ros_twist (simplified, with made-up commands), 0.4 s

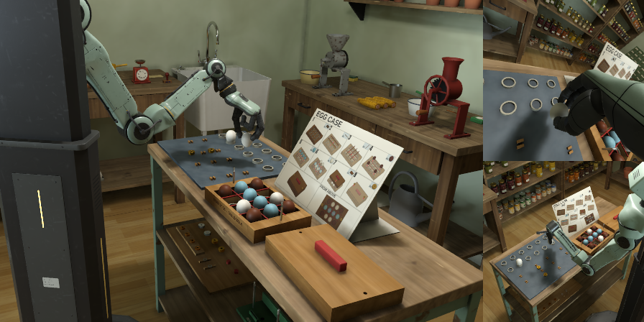R 396 -500 136, 1 0 -100, -16 -99 0, 30, tips 20 32 148, 31 81 150, 7 81 149, -14 51 68. Base. Camera -1223 -587 674, 93 6 -37, 8 -100 4

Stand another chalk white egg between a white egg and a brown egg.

twist: {linear: {x: -0.233, y: -0.047, z: 0.000}, angular: {x: -0.01, y: 0.01, z: -0.01}}
gripper: {position: 0.015}
thumb: {thumb_x: 0.000, thumb_y: 0.000, thumb_z: 0.000}
index: {index_x: 0.000, index_y: 0.000, index_z: 0.000}
middle: {middle_x: 0.000, middle_y: 0.000, middle_z: 0.000}
ring: {ring_x: 0.000, ring_y: 0.000, ring_z: 0.000}
cmd_vel: {linear: {x: 0.000, y: 0.000}, angular: {z: 0.000}}
